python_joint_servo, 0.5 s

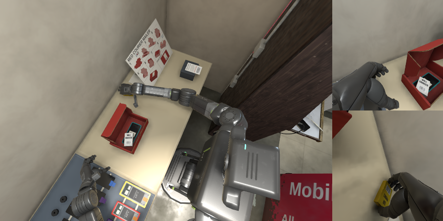R joints 50 26 -41 60 23 -52 -9, 673 -307 878, 19 -43 -88, 92 40 0, 65, tips 15 8 124, 21 88 125, 4 88 126, -13 83 122, -28 84 109. L joints 57 55 -54 101 77 -53 40, 521 181 1033, -8 -53 -85, -99 14 0, 83, tips 15 2 125, 21 -96 126, 4 -96 126, -13 -97 121, -27 -93 108. Torso joints 362. Base. Camera 207 99 1873, 14 -36 -92, -91 -41 2
right.servo_j([0.869, 0.448, -0.714, 1.043, 0.397, -0.911, -0.148])
right.gripper.move(0.065)
right.move_thumb(0.015, 0.008, 0.124)
right.move_index(0.021, 0.088, 0.125)
right.move_middle(0.004, 0.088, 0.126)
right.move_ring(-0.013, 0.083, 0.122)
right.move_little(-0.028, 0.084, 0.109)
left.servo_j([0.992, 0.958, -0.943, 1.761, 1.351, -0.928, 0.700])
left.gripper.move(0.083)
left.move_thumb(0.015, 0.002, 0.125)
left.move_index(0.021, -0.096, 0.126)
left.move_middle(0.004, -0.096, 0.126)
left.move_ring(-0.013, -0.097, 0.121)
left.move_little(-0.027, -0.093, 0.108)
torso.move(0.362)
base.move(0.000, 0.000, 0.000)

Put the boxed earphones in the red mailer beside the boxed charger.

right.servo_j([0.898, 0.559, -0.680, 1.276, 0.542, -1.075, -0.256])
right.gripper.move(0.050)
right.move_thumb(0.015, 0.019, 0.124)
right.move_index(0.021, 0.083, 0.126)
right.move_middle(0.004, 0.082, 0.125)
right.move_ring(-0.013, 0.082, 0.122)
left.servo_j([0.992, 0.958, -0.943, 1.763, 1.351, -0.929, 0.701])
left.move_little(-0.028, -0.096, 0.106)
